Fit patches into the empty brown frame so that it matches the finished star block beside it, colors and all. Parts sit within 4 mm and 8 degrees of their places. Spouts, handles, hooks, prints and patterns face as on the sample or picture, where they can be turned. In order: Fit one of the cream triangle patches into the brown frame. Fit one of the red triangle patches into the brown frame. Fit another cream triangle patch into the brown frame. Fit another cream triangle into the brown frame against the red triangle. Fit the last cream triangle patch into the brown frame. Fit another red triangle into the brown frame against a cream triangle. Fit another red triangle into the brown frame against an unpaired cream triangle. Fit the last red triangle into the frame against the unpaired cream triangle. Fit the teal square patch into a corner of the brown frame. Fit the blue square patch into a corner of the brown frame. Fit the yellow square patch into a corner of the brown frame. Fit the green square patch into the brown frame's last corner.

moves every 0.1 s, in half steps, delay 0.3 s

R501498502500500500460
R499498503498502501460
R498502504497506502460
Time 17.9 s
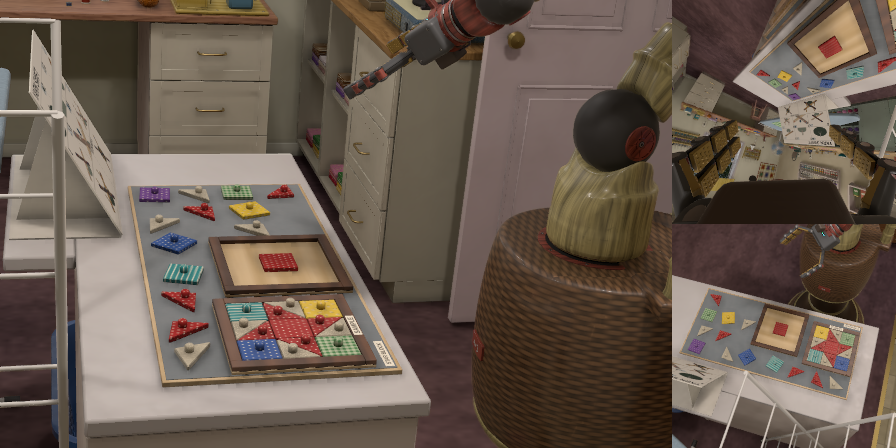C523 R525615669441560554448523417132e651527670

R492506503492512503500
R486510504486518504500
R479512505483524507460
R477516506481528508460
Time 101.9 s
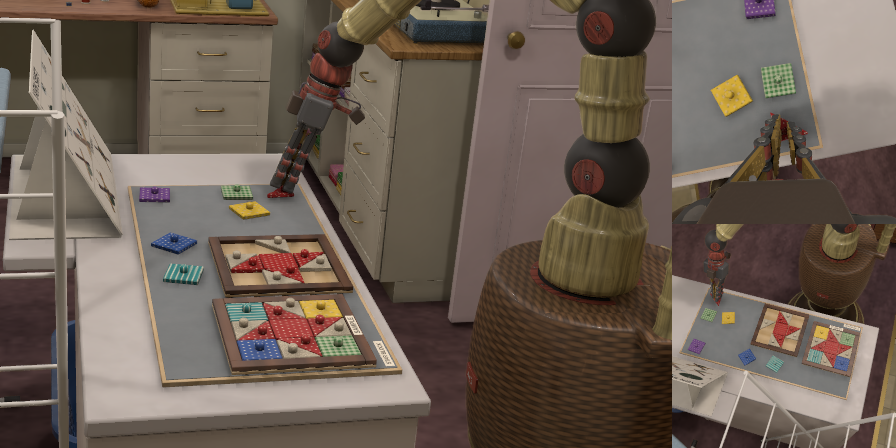C523 R493688744468595498492500600009e577558693

R501462494500502500500
R498450479500512500500
R500458461500526500500
R498464446500534500500
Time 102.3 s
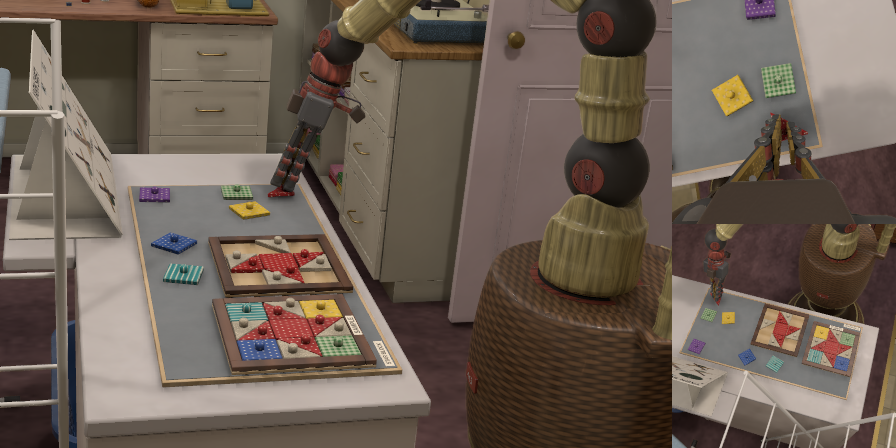C523 R492687744468595498493500600009e578558693

R499474441500538500500
R498480439499540498500
R498484439499542498500
R498486439500542500500
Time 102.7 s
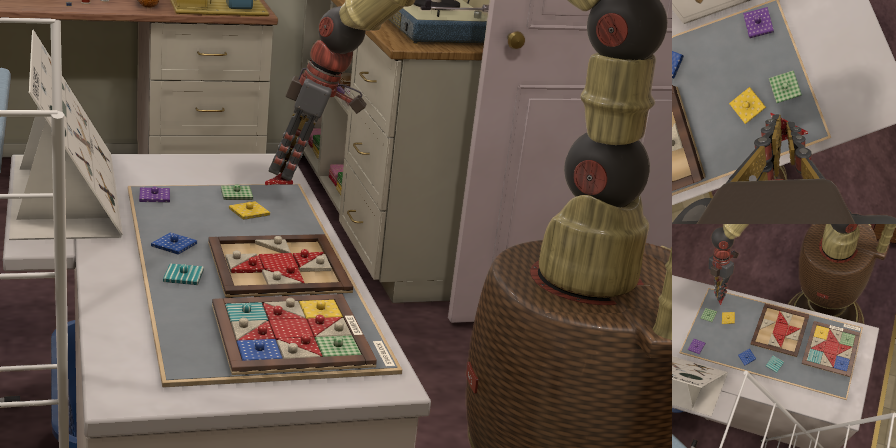C523 R492679736468595504511500599009e582553685

R498488439500540500500
R499490441500540500500
R499490441497542499500
R498492439497542499500
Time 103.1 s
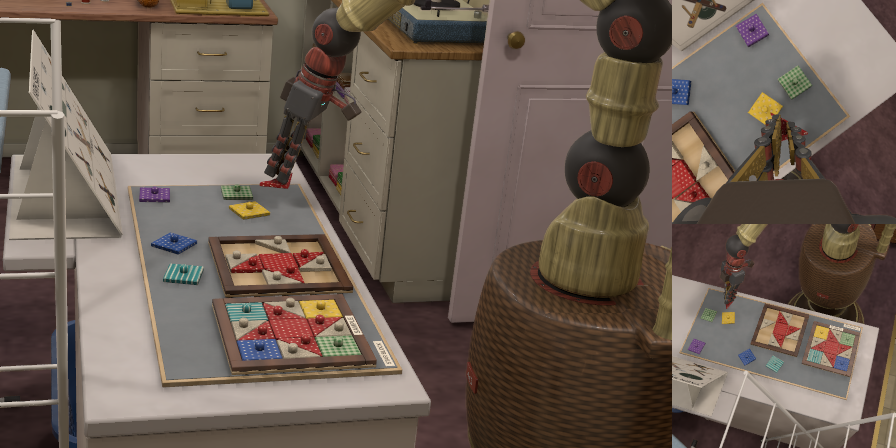C523 R491677726471595512535500594009e584548677

R498494439498542501500
R498494439500542500500
R500494440500542500500
R498496439500542500500
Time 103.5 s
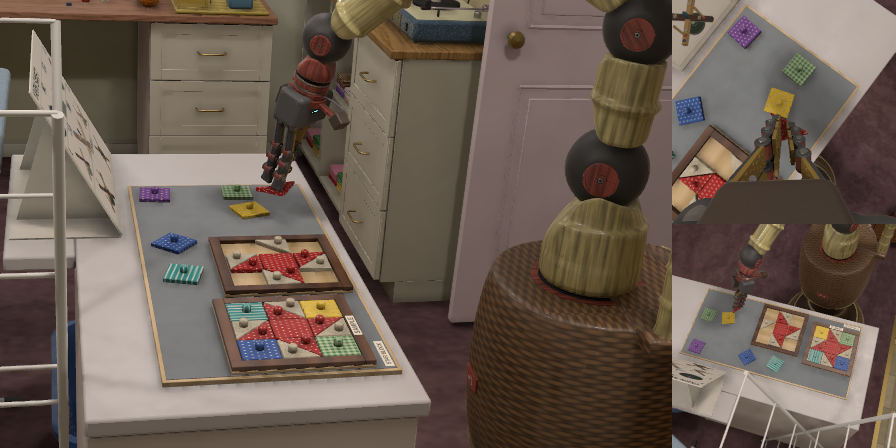C523 R490675712476595520563500578009e585547670

R498498439498542501500
R496496440498542501500
R499498441498540501500
R499498441500540500500
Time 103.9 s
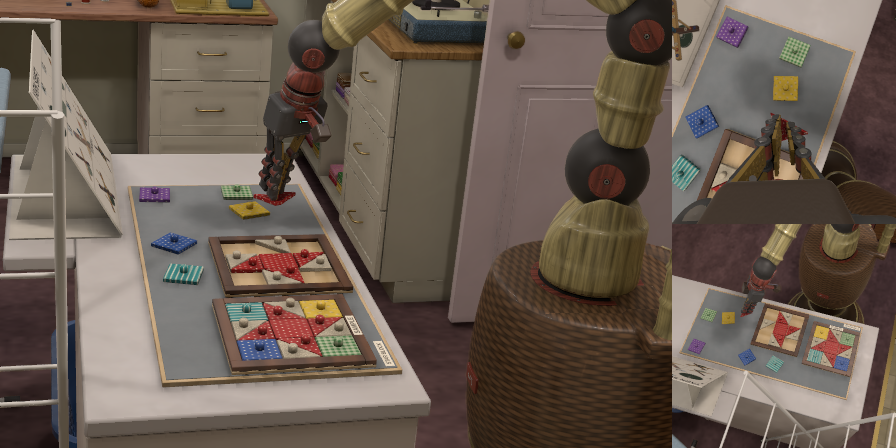C523 R489675700482595526583500556009e584547665

R499500441500542500500
R497500442500542500500
R498502443498538501500
R499502452497534499500
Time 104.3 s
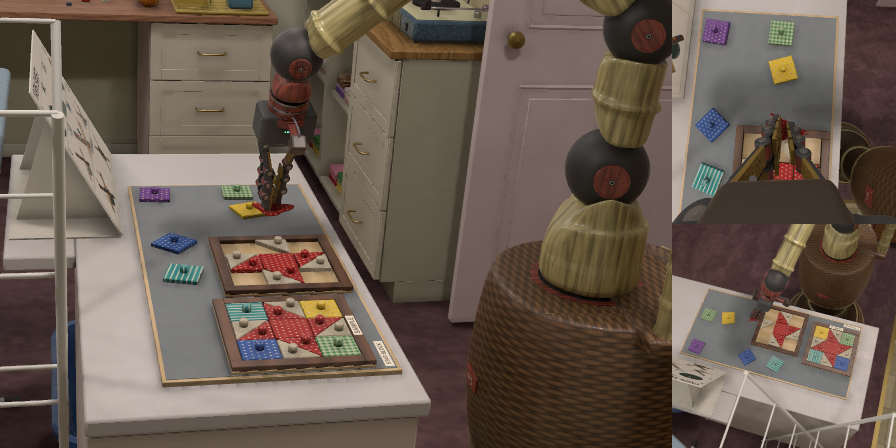C523 R488675688490595530595500530009e581549660

R500502461497528499500
R499502474500520500500
R502504484500512500500
R503508493
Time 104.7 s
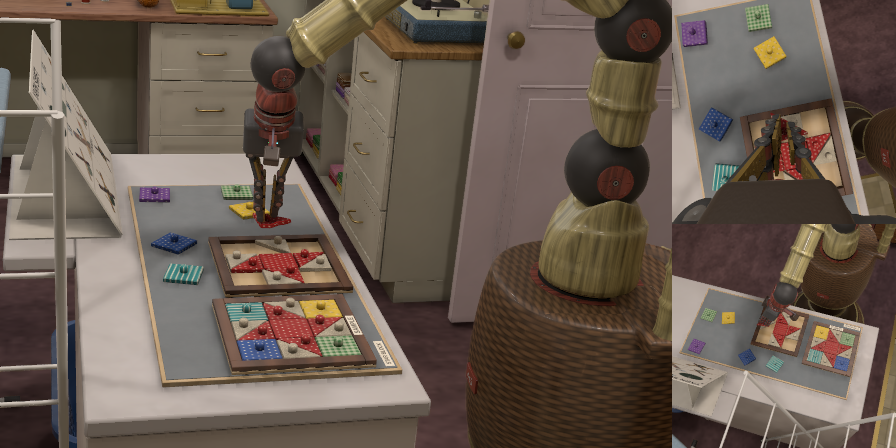C523 R488676677498595531600500505009e576551656

R502512499
R501510502
R501508502
Re500512500
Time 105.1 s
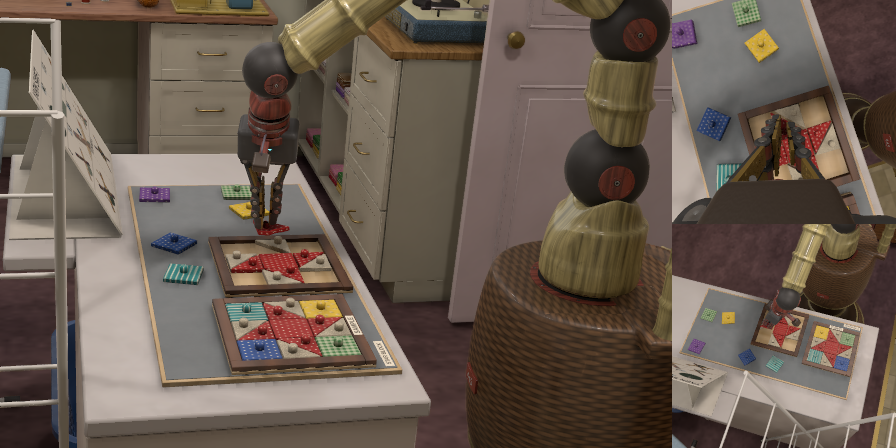C523 R487678674501595531600500497009e573552655

R503502501
hold
hold
hold
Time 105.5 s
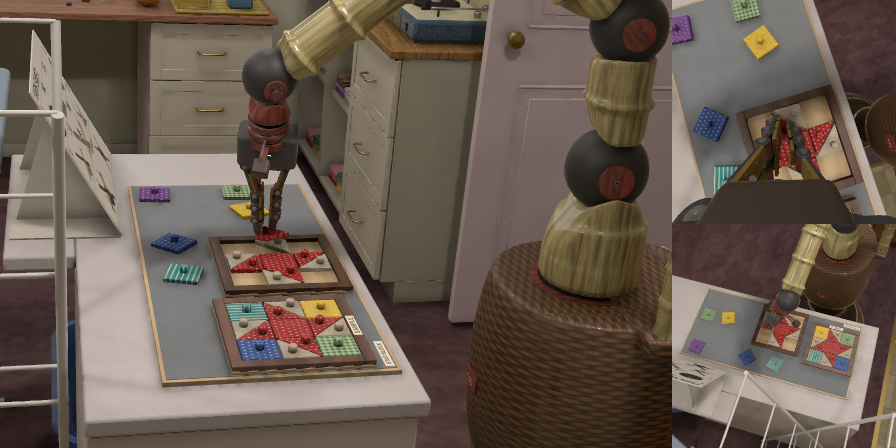C523 R487680674500595531600500497009e572553655

hold
hold
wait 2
R502498503
R503498505
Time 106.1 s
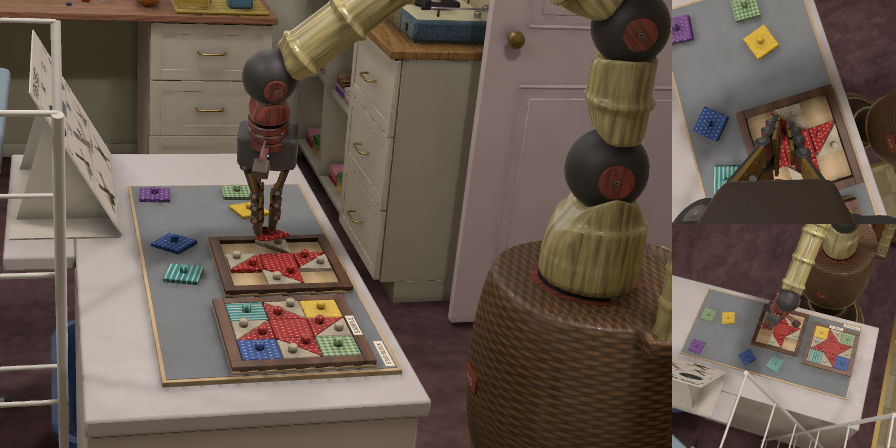C523 R487680674500595531600500497009e573554655

hold
hold
hold
hold
hold
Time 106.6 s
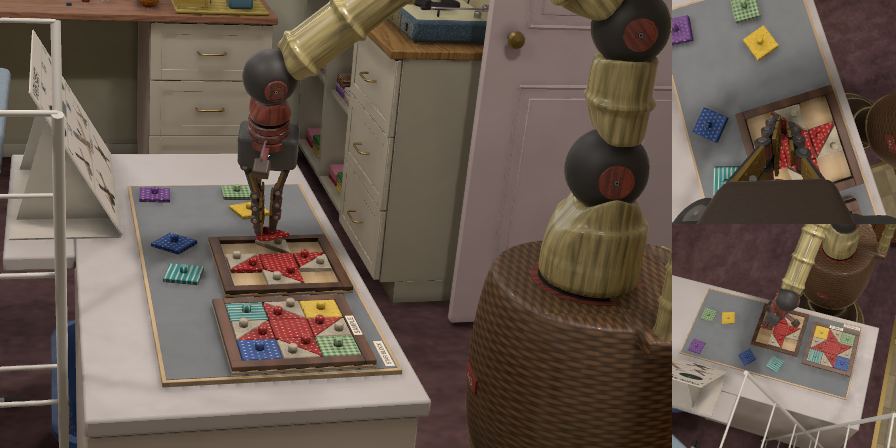C523 R487680674500595531600500497009e573554655

hold
R501506502
R503516501501502502500
R503524501
R502524499
R500520500
R501514502500500500513
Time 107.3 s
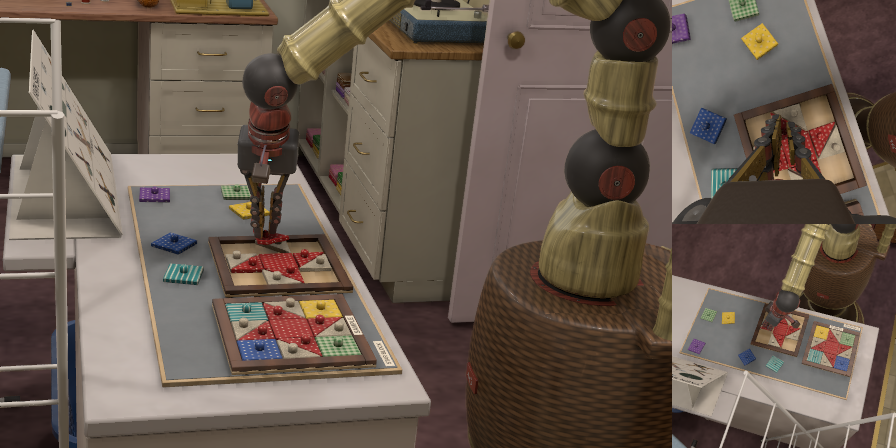C523 R488682674500595532600501497009e572554655

R502508503
R504504502
R503500501
hold
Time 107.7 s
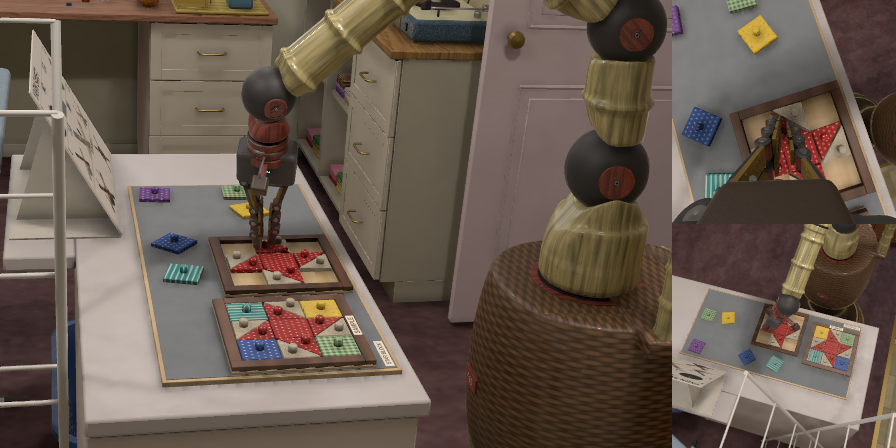C523 R487687674500595532600501496009e570556655

hold
hold
R500482500
R495466496500498500504
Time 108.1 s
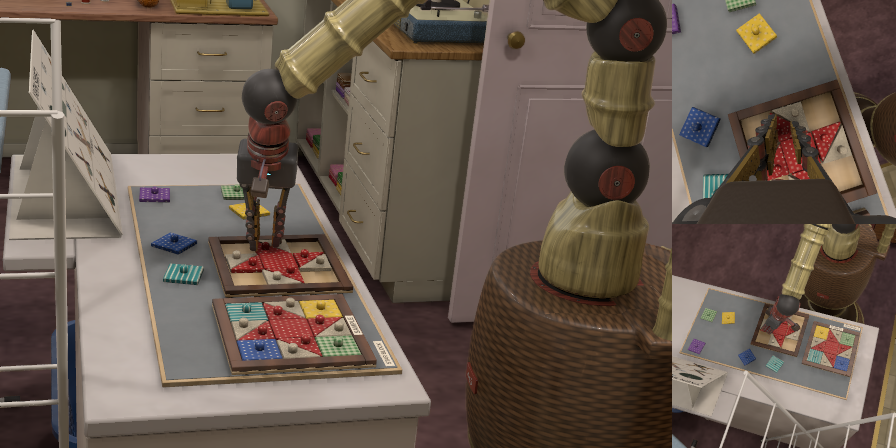C523 R487687674500595532600501496022e569557655

R477456480503494501500
R454460461504488499500
R430468443506484501500
R419480434507482500500
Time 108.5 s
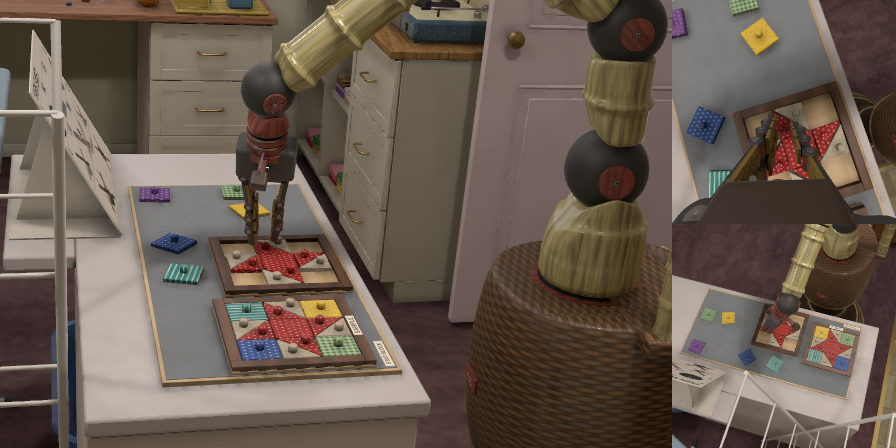C523 R487683673500595532600501497022e570556655

R417488430508480502500
R421494433508480502500
R432498442507484503500
R445502455504488502500
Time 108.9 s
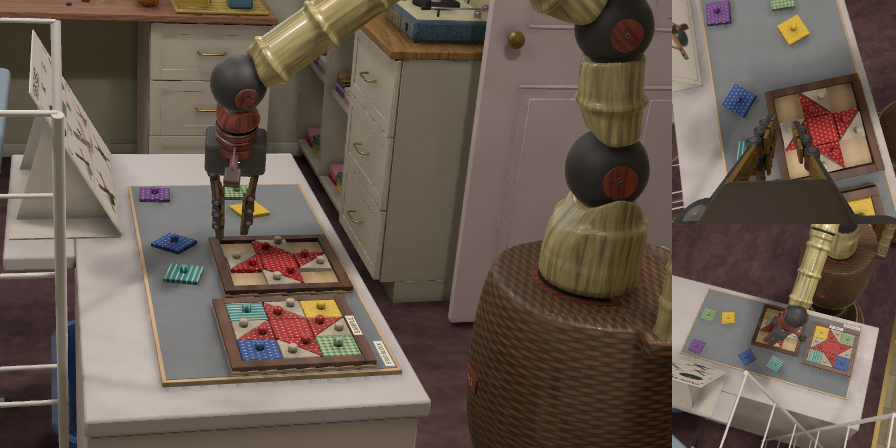C523 R472678662497593536600500508026e564558650

R464506471501490502500
R481506486501494502500
R495510496
R500512500
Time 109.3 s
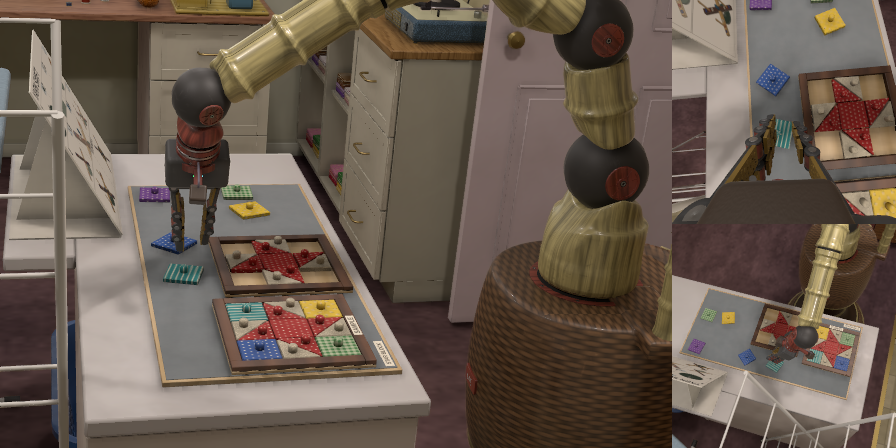C523 R458678650492591540598500519026e555564643

R501512502
R499508503
hold
R502500503
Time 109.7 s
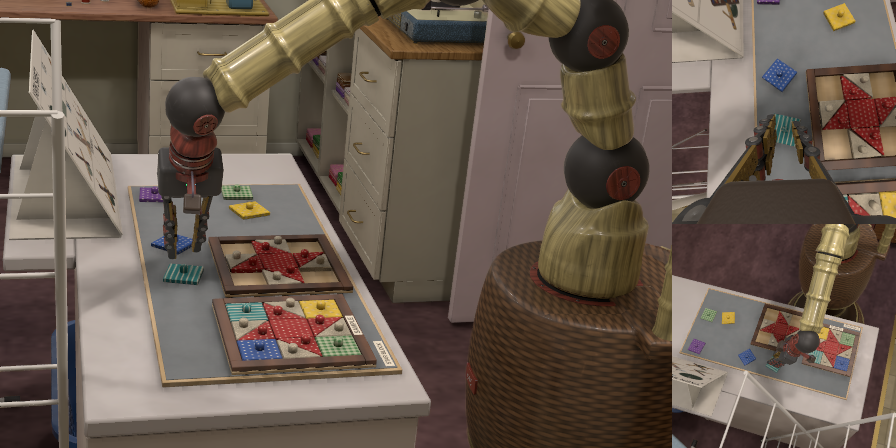C523 R457681649491591540598501520026e552566641

R504498502
hold
hold
hold
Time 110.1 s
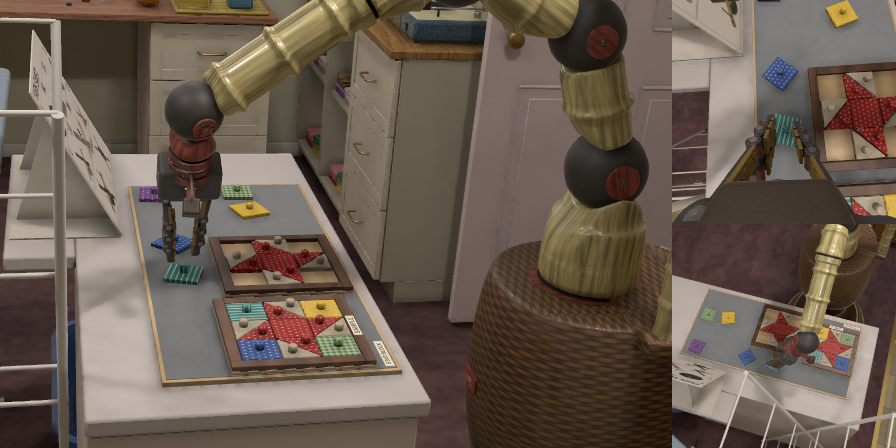C523 R457682649491591540598501520026e552567641

hold
R502506503500498500500
R504514502
R505520504
R502518503500500500485
R502514503
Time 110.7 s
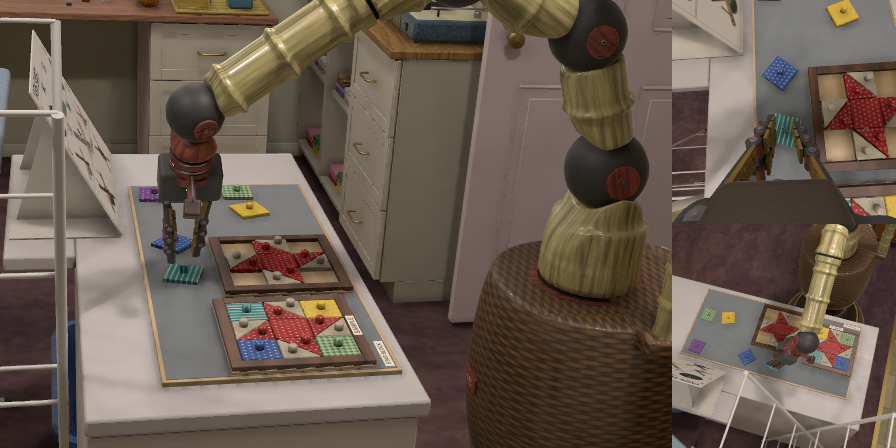C523 R457684649491591540598501521026e552567641

R501510502
hold
hold
hold
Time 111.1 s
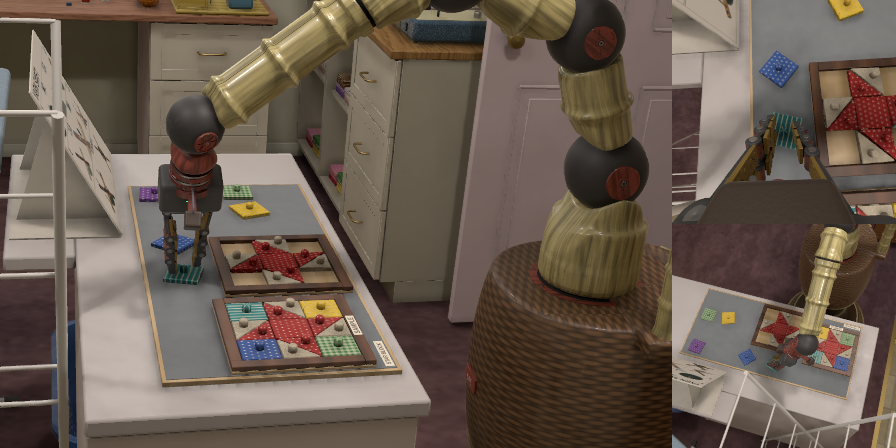C523 R457688649491591540598500521026e550569641

hold
hold
hold
hold
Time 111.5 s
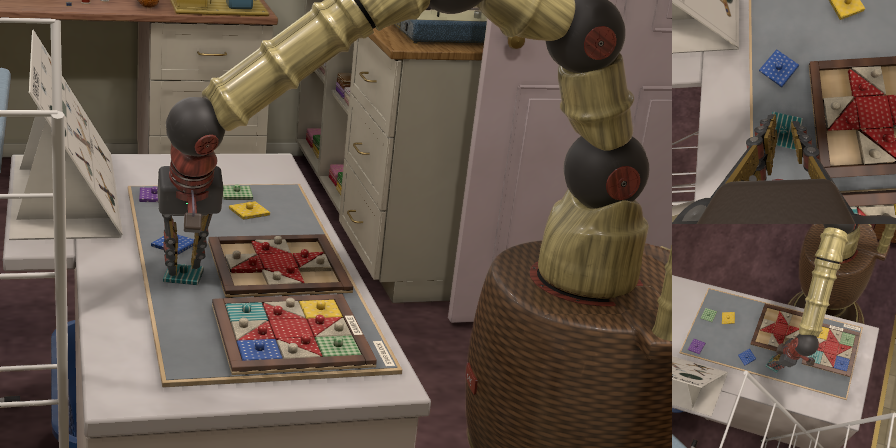C523 R457688649491591540598500521021e550569641

hold
hold
R502480503
R502464503498498501500
R506454508498488501500
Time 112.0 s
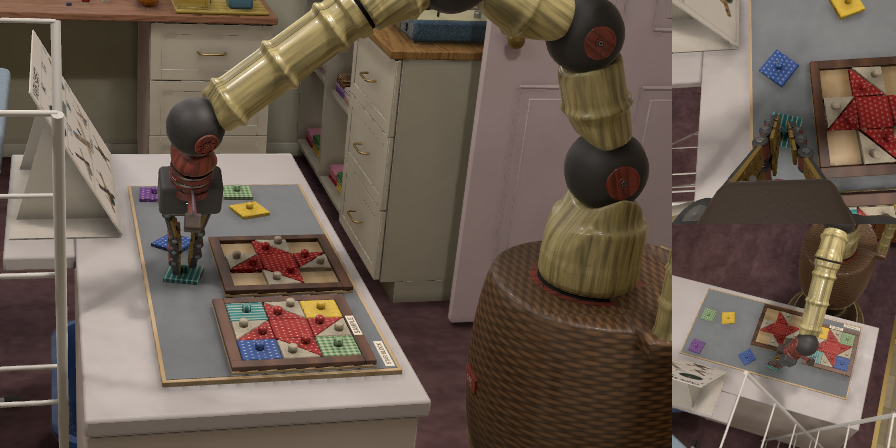C523 R457688649491591540598500521013e550569641

R513458513500478500500
R517466518500468500500
R515474519500464500500
R516482520500462500500
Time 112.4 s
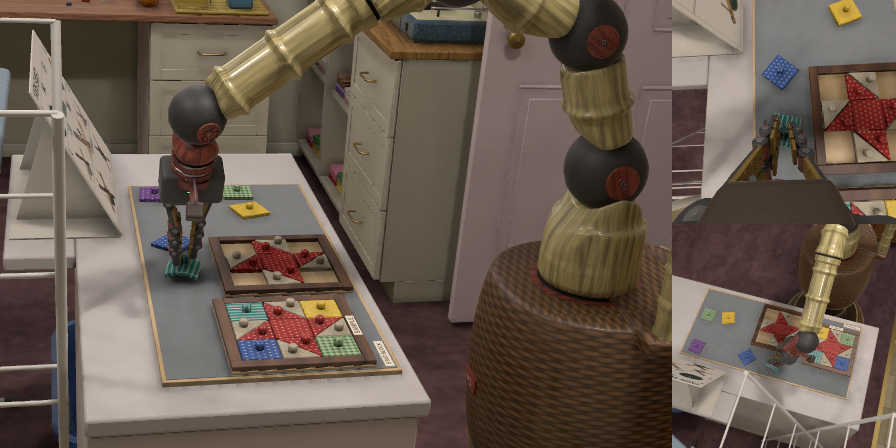C523 R457683649489591539597501524013e553566642

R516486520500462500500
R516486520500462500500
R516486520500460500500
R517490522500460500500
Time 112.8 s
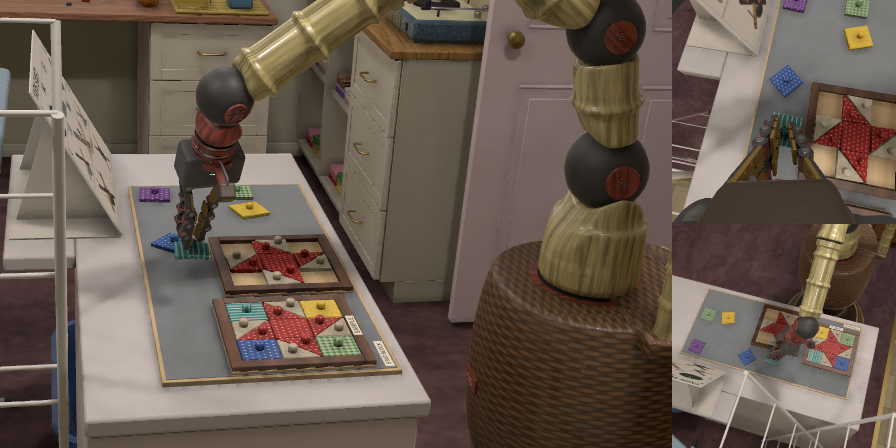C523 R460678652480591536588501547013e562560645

R517492522500462500500
R516492520500462500500
R516492520499462498500
R516494520499462498500
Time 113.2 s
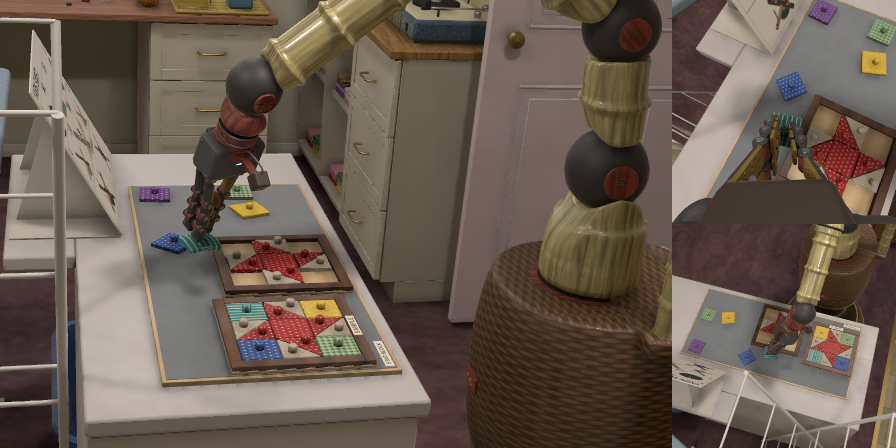C523 R463676656472591530574501567013e570555649

R517494522500462500500
R516494520500462500500
R518494519500460500500
R518496519500460500500
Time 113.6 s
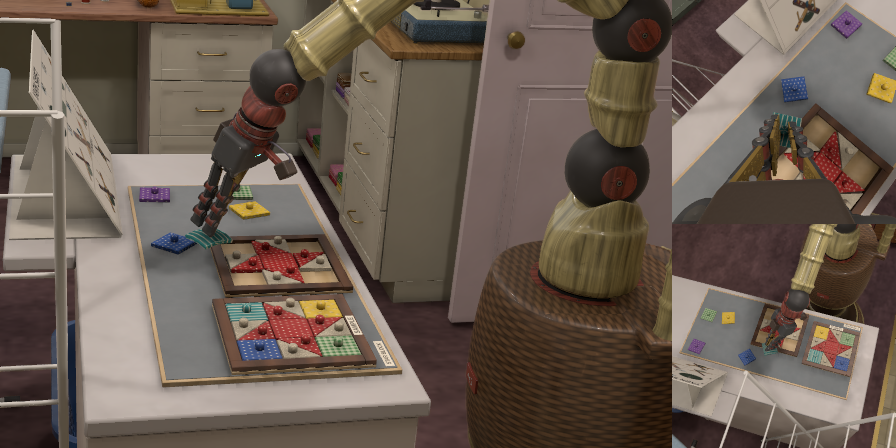C523 R466675660464591521551500586013e576551653

R516496520500460500500
R516496520500462500500
R516496520500462500500
R516498520502460499500
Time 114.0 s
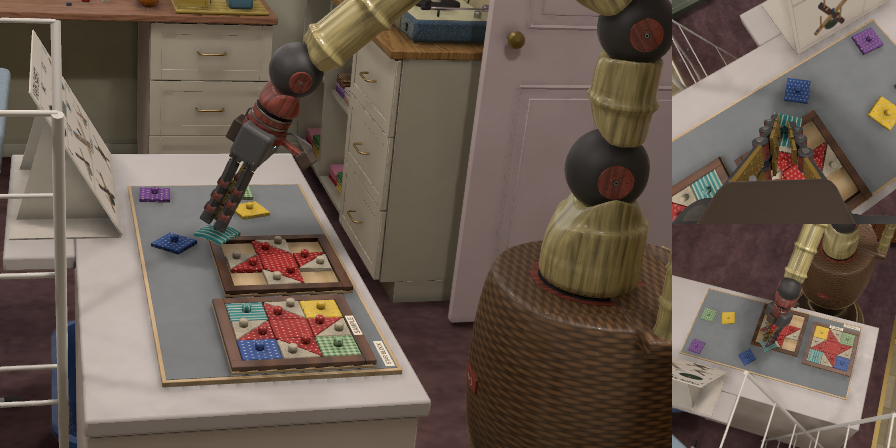C523 R470675664460591510526500597013e580548657

R516498520502460499500
R516500520500460500500
R515498519500460500500
R515500519500460500500
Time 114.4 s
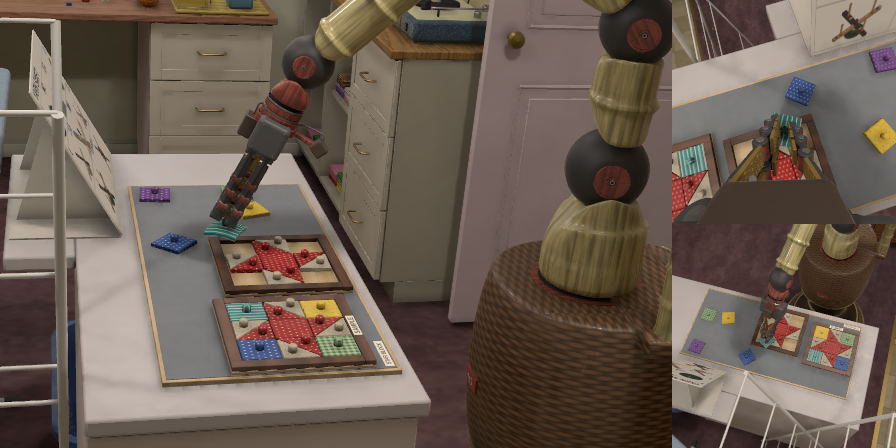C523 R472675668459591500499500600013e582546660

R514500517501462502500
R513502515501468502500
R512502511500474500500
R510502508500482500500
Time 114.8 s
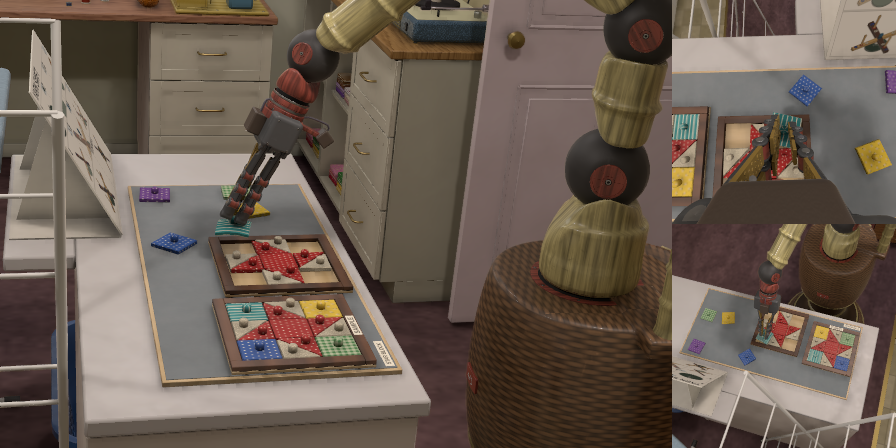C523 R475675672461591489472500596013e583548664

R506502506500490500500
R504506502500496500500
R503512501
R503512501
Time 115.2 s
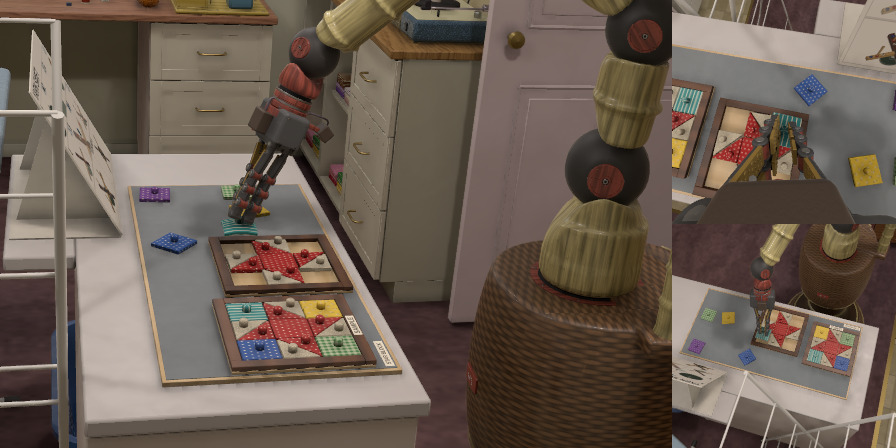C523 R477676675463591481454499589013e583549666

R503508501
R502502499
R502500499
hold
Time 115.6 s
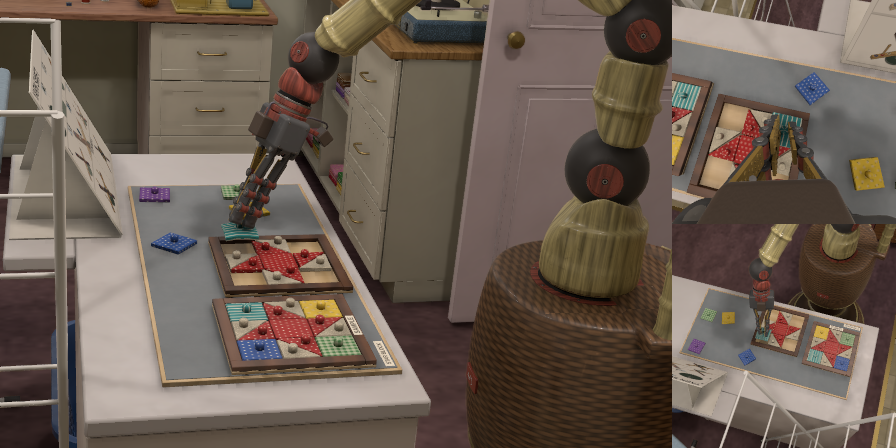C523 R477679675464591481453500588013e581550667

R503498501
hold
hold
hold
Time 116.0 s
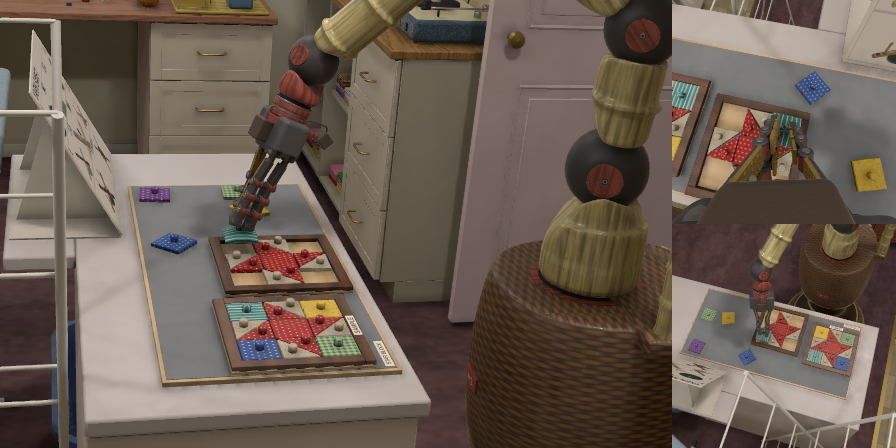C523 R477679675464591481453500588013e581551667

R502506499
R503516501
R503524501
R503524501
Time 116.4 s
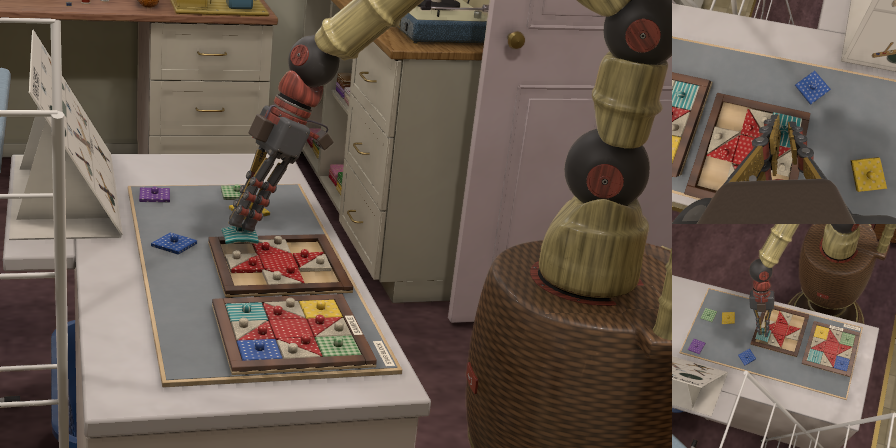C523 R477679675463591481453500588013e581551667

R502522499
R503516501500500500509
R502508499
R504504499
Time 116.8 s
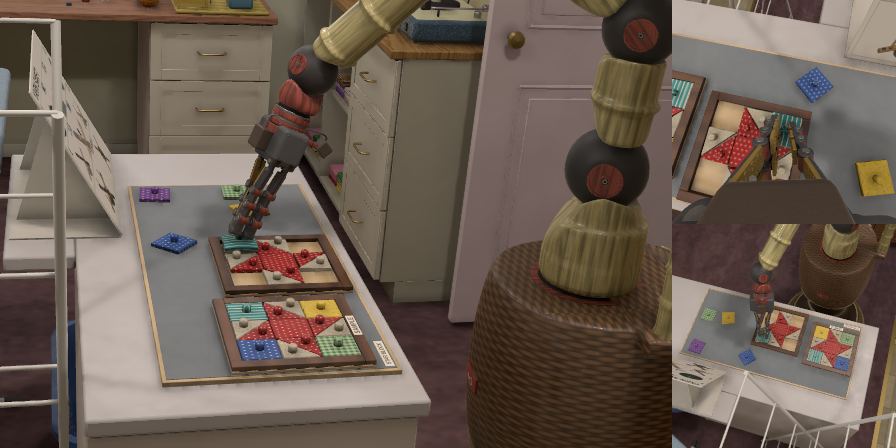C523 R477684675464591481453500588013e579552668

hold
R503498501
hold
hold
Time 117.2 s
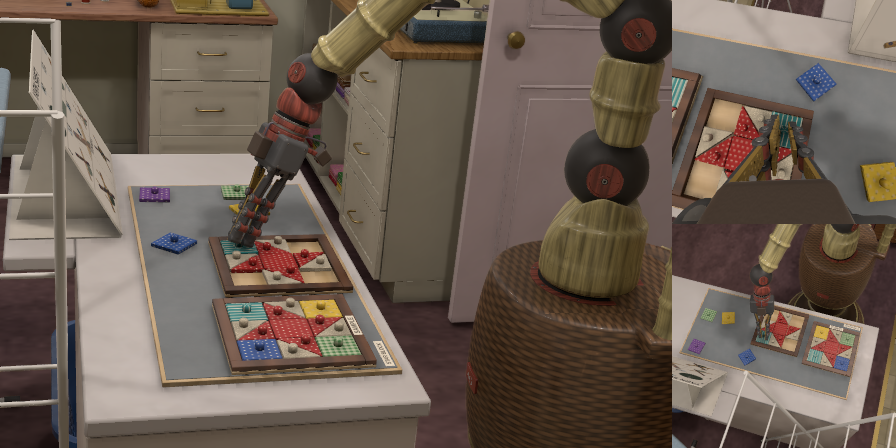C523 R477687675464591481453500588015e577554668

R502482499
R497468499500502500504
R487460502501512502500
R473466503500522500500
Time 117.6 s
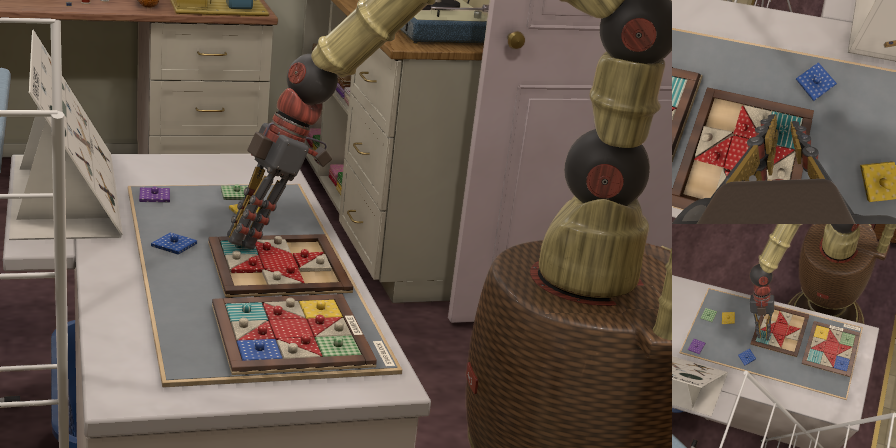C523 R477687675464591481453500588022e577554668

R459474504500530500500
R452480504500534500500
R451486506500536500500
R453488505500538500500
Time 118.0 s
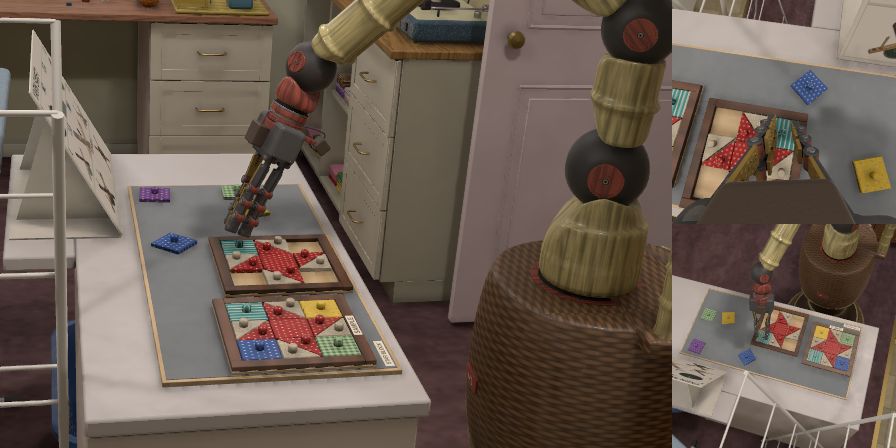C523 R476682675462591483457499590024e579551667

R454492507500538500500
R453492505500538500500
R454496507500536500500
R456496506501534502500
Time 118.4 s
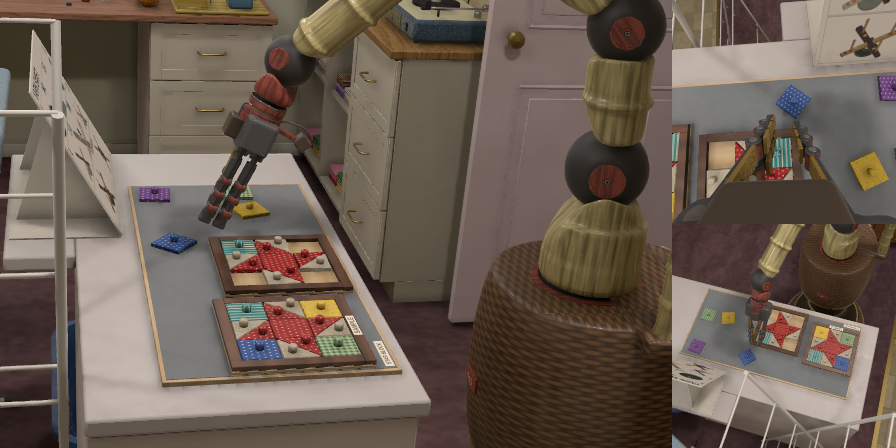C523 R465678676460591493483500599026e573551666

R465502505501530502500
R471500503501524502500
R482504502500516500500
R489504502500510500500
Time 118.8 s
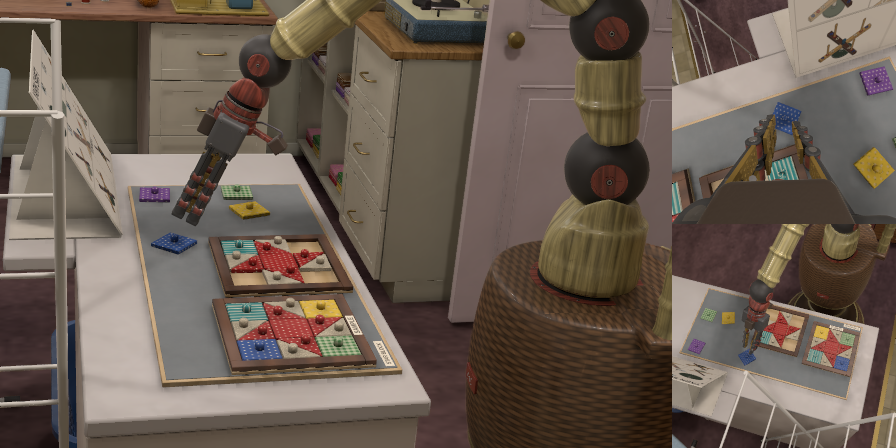C523 R455678678460592503508500600026e566553664

R497508502
R500510500
R503510501
R503508501
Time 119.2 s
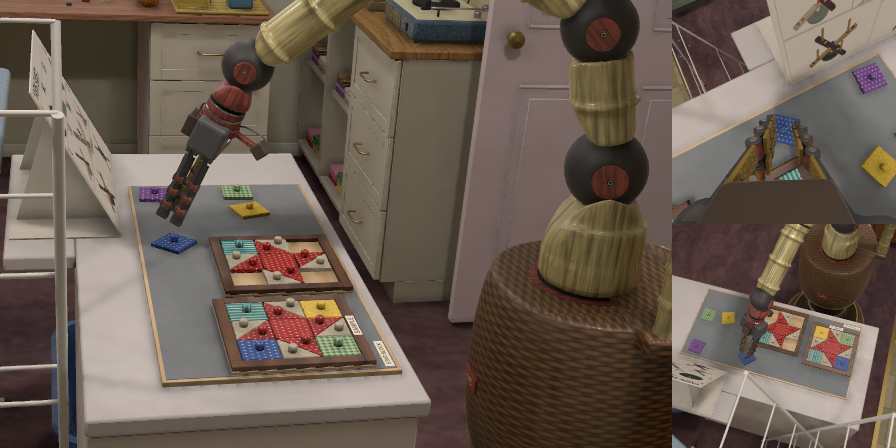C523 R450679678461591509521500598026e562555663

R503504501
hold
hold
hold
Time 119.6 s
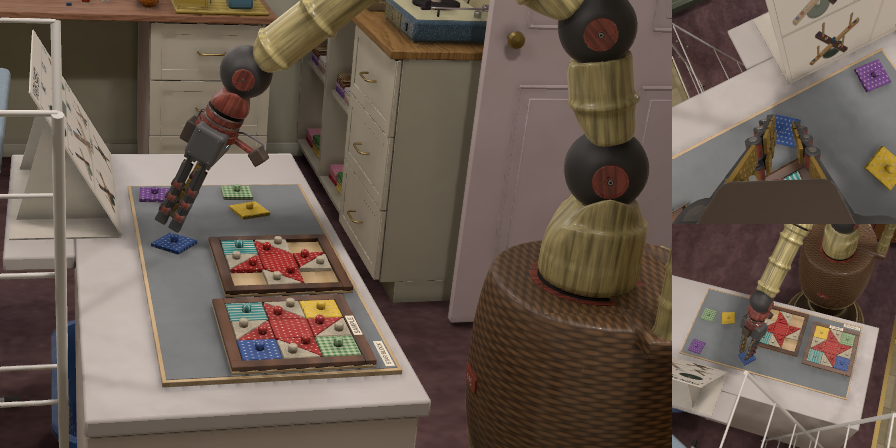C523 R450682678461591509521500598026e561556663

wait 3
R503506501
R503516501
R503522501
R502520499500500500484
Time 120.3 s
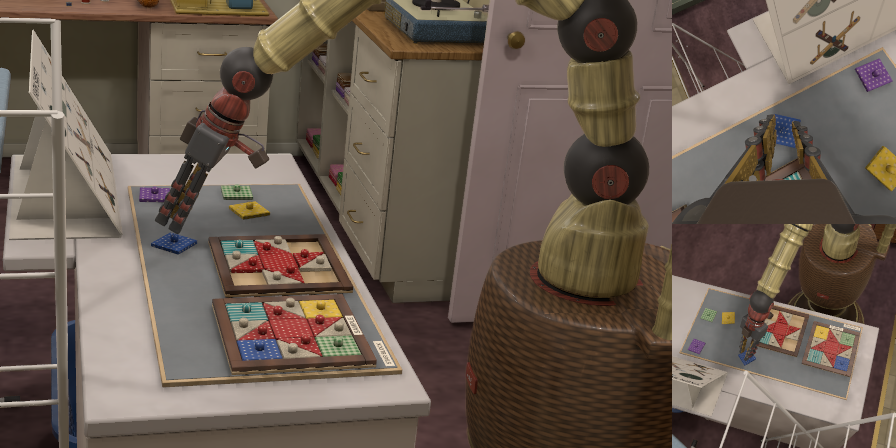C523 R450682678461591509521500598026e561556663

R502514499
R502508499
hold
R503498501
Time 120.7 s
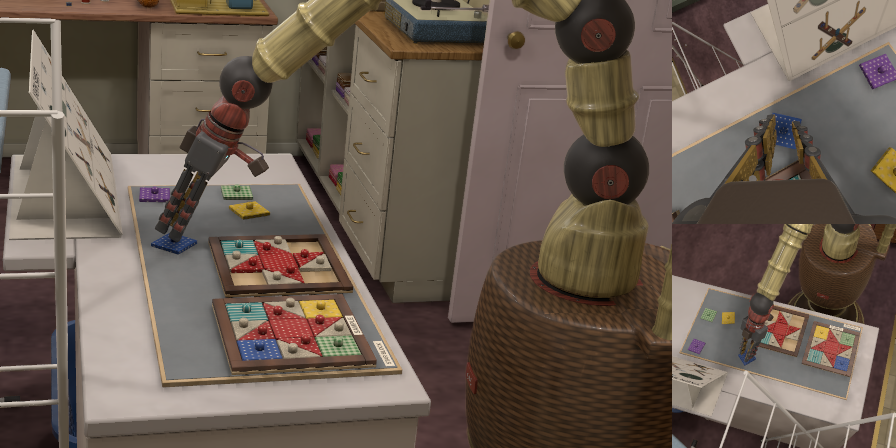C523 R450687678461592509521500598026e559558663

hold
hold
hold
hold
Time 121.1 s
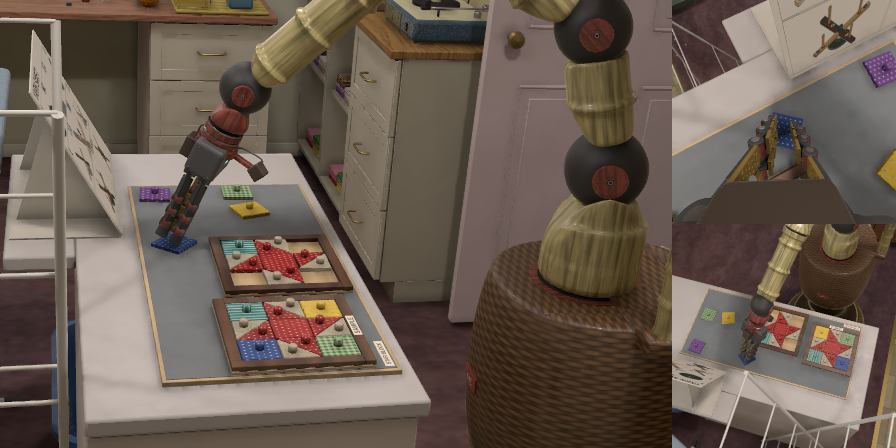C523 R450688678461591509521500598018e558559663

hold
R503480501
R505464497
R515448487500492500500
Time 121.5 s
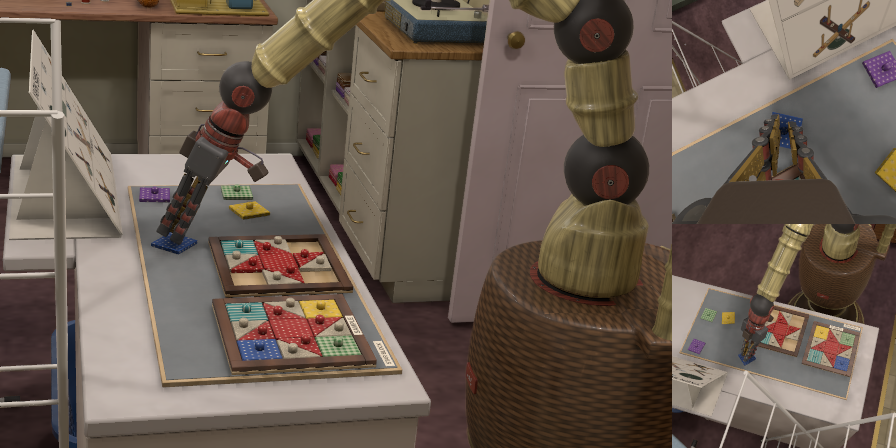C523 R450688678461591509521500598013e558559663

R533448473500482500500
R549452458500472500500
R561466447500464500500
R565478442500462500500
